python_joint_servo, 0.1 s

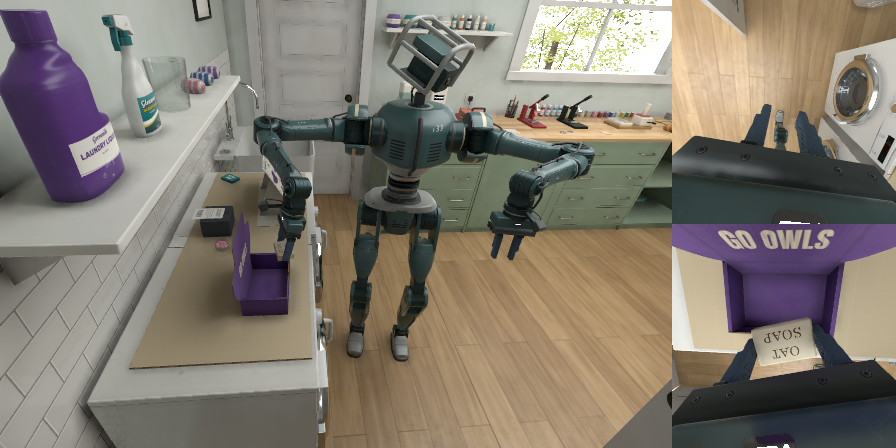R joints 102 68 -114 103 77 -79 104, 460 -407 1018, 12 -22 -97, -91 -40 -2, 75. L joints 96 49 -94 101 90 -86 52, 493 226 1088, 11 -1 -99, 0 -100 1, 36. Torso joints 493. Base. Camera 1283 -205 1671, -83 -4 -55, -8 100 4
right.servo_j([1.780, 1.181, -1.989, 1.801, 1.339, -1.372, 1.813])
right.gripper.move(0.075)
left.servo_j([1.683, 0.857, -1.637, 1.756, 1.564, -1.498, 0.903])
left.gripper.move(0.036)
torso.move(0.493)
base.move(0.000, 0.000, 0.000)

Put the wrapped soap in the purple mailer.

right.servo_j([1.727, 1.138, -1.987, 1.659, 1.353, -1.326, 1.804])
right.gripper.move(0.068)
left.servo_j([1.683, 0.854, -1.637, 1.752, 1.564, -1.498, 0.902])
